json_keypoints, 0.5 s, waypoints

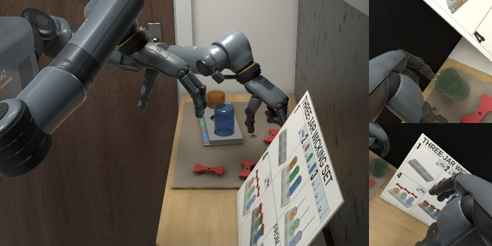R 480 -74 284, 0 0 -100, 100 0 0, 96, tips 17 -13 122, 29 106 123, 6 107 125, -18 107 121. L 674 156 112, -1 0 -100, -94 34 1, 46, tips 17 -3 124, 27 -89 125, 6 -44 74, -13 -40 67. Base. Camera 664 -1103 753, -14 89 -44, 99 13 -4
{"right": {"points": [479.7, -74.0, 404.0, 421.7, -74.2, 284.0, 537.7, -74.2, 284.0], "thumb": [16.8, -12.7, 121.9], "index": [29.1, 106.0, 123.5], "middle": [5.6, 107.0, 124.6], "ring": [-18.0, 106.8, 121.1]}, "left": {"points": [675.4, 155.6, 232.4, 643.0, 167.5, 112.8, 705.5, 144.8, 112.1], "thumb": [16.6, -3.1, 123.6], "index": [27.4, -88.6, 125.0], "middle": [5.6, -43.5, 74.4], "ring": [-13.1, -40.0, 66.8]}, "base": [0.0, 0.0, 0.000]}

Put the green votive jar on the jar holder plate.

{"right": {"points": [479.3, -74.0, 404.1, 421.2, -74.0, 284.2, 537.2, -74.0, 284.1]}, "left": {"points": [695.8, 125.6, 223.8, 664.3, 137.3, 103.9, 727.3, 114.5, 103.8], "thumb": [16.7, -2.6, 123.5], "index": [27.5, -88.4, 125.0], "middle": [5.6, -43.6, 74.2], "ring": [-13.3, -39.9, 66.1]}, "base": [0.1, 0.0, 0.000]}
